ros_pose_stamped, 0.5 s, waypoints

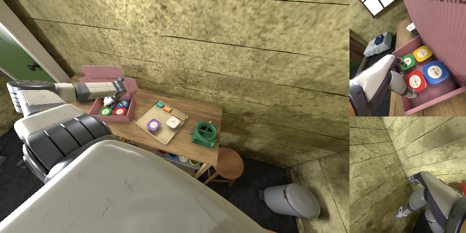R 327 -483 397, 87 32 -36, 44 -83 33, 96, tips 15 -12 123, 21 106 124, 4 106 125, -13 107 122, -28 104 102. L 314 704 120, 12 8 -99, 56 -83 0, 58, tips 15 4 125, 15 -95 126, 6 -44 74, -10 -40 66, -22 -39 59. Base. Head 36 54. Camera 109 42 753, 47 34 -81, 58 -81 0
right_pose: {position: {x: 0.3271, y: -0.4827, z: 0.3967}, orientation: {x: 0.774, y: 0.287, z: 0.564, w: 0.003}}
right_gripper: {position: 0.0960}
right_thumb: {thumb_x: 0.0149, thumb_y: -0.0120, thumb_z: 0.1231}
right_index: {index_x: 0.0211, index_y: 0.1056, index_z: 0.1242}
right_middle: {middle_x: 0.0039, middle_y: 0.1063, middle_z: 0.1253}
right_ring: {ring_x: -0.0126, ring_y: 0.1067, ring_z: 0.1216}
right_little: {little_x: -0.0281, little_y: 0.1044, little_z: 0.1022}
left_pose: {position: {x: 0.3140, y: 0.7035, z: 0.1201}, orientation: {x: -0.954, y: -0.290, z: -0.068, w: 0.021}}
left_gripper: {position: 0.0582}
left_thumb: {thumb_x: 0.0152, thumb_y: 0.0036, thumb_z: 0.1248}
left_index: {index_x: 0.0147, index_y: -0.0954, index_z: 0.1256}
left_middle: {middle_x: 0.0063, middle_y: -0.0437, middle_z: 0.0743}
left_ring: {ring_x: -0.0098, ring_y: -0.0401, ring_z: 0.0660}
left_little: {little_x: -0.0216, little_y: -0.0391, little_z: 0.0592}
base: {forward: 0.0000, left: 0.0000, turn_left: 0.000}
head: {pan: 0.620, tilt: 0.951}

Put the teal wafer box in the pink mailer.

right_pose: {position: {x: 0.3272, y: -0.4829, z: 0.3966}, orientation: {x: 0.774, y: 0.287, z: 0.564, w: 0.003}}
left_pose: {position: {x: 0.3442, y: 0.6634, z: 0.1202}, orientation: {x: -0.990, y: -0.123, z: -0.076, w: 0.001}}
left_gripper: {position: 0.0388}
left_thumb: {thumb_x: 0.0151, thumb_y: -0.0087, thumb_z: 0.1245}
left_index: {index_x: 0.0148, index_y: -0.0822, index_z: 0.1253}
left_middle: {middle_x: 0.0063, middle_y: -0.0437, middle_z: 0.0738}
left_ring: {ring_x: -0.0098, ring_y: -0.0401, ring_z: 0.0659}
left_little: {little_x: -0.0214, little_y: -0.0392, little_z: 0.0593}
base: {forward: 0.0000, left: -0.0001, turn_left: 0.000}
